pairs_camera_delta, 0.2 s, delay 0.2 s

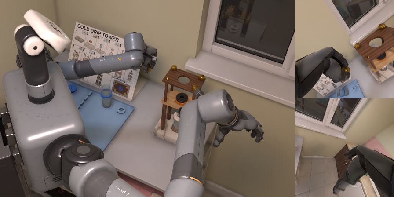R 254 113 1177, -3 69 72, 92 -27 30, 96, tips 17 -13 122, 29 106 123, 6 107 125, -18 107 121. L 3 -132 1706, -4 69 72, -46 63 -63, 16, tips 16 -30 124, 25 -63 125, 6 -62 124, -14 -43 57. Base. Camera 2315, 3 -69 -72

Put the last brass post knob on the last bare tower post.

R: position x=+0 y=+0 z=+0 rotation rx=+0.1 ry=+0.0 rz=+0.0 | L: position x=+69 y=+17 z=-30 rotation rx=-0.3 ry=+2.0 rz=+1.7 grip=-15 thumb thumb_x=+2 thumb_y=-12 thumb_z=-3 index index_x=-1 index_y=+8 index_z=-2 middle middle_x=+0 middle_y=+4 middle_z=-1 ring ring_x=+0 ring_y=+0 ring_z=+0
